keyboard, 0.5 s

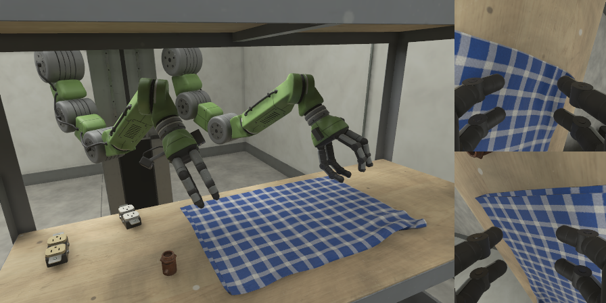R -54 262 539, 45 76 -47, -2 53 84, 50, tips 19 -33 147, 18 32 146, -18 33 147, -18 -32 147. L 305 272 678, 46 76 -45, 48 -64 -60, 49, tips 18 33 147, 18 -32 146, -18 -33 147, -18 32 146. Camera 1298, -1 30 95, 100 4 0

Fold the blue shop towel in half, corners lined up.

R> a52 f3 w99 i11 e11 l1 z12 thumb 0 -4 0 index 0 5 0 middle 0 5 0 ring 0 -5 0 L> a34 f1 w109 i1 q8 j10 z13 thumb 0 5 0 index 0 -5 0 middle 0 -6 0 ring 0 5 0
